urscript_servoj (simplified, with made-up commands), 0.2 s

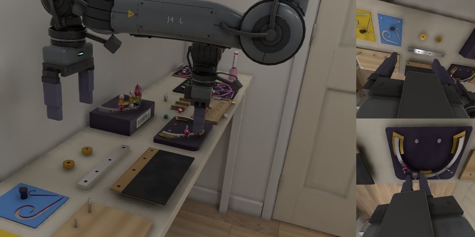R joints 1 16 -53 90 -41 -74 85, 231 -29 869, 0 1 -100, 17 -99 -1, 21. L joints -1 0 4 99 -2 -98 -2, 426 269 991, 0 0 -100, 0 -100 0, 94. Torso joints 677. Base. Camera 29 817 1247, 27 -88 -38, -94 -33 8
right: servoj([0.0221, 0.2797, -0.9319, 1.5731, -0.7224, -1.2842, 1.4783])
right: rq_move(197)
left: servoj([-0.0186, -0.0064, 0.0708, 1.7296, -0.0360, -1.7105, -0.0353])
left: rq_move(0)
set_torso([0.677])
set_base([0.000, 0.000, 0.0000])

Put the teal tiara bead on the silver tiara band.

right: servoj([-0.0422, 0.2498, -0.8101, 1.6506, -0.8176, -1.3708, 1.4742])
right: rq_move(186)
